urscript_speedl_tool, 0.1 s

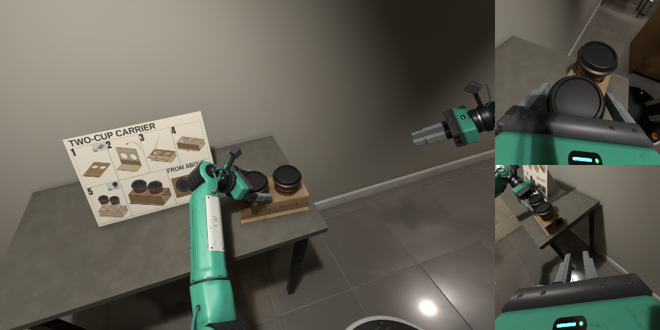R 471 469 542, -75 62 25, 33 1 95, 22. L 0 592 495, 68 62 39, 50 0 -87, 110. Base. Camera 689, -4 71 70, 100 6 0

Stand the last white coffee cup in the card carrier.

speedl(in_tool([0.000, 0.000, 0.000, 0.00, 0.00, 0.00]), a=5) # right
rq_move(203) # right
speedl(in_tool([0.003, 0.003, -0.158, 0.00, 0.00, 0.00]), a=5) # left
rq_move(0) # left
set_base([0.000, 0.000, 0.00])
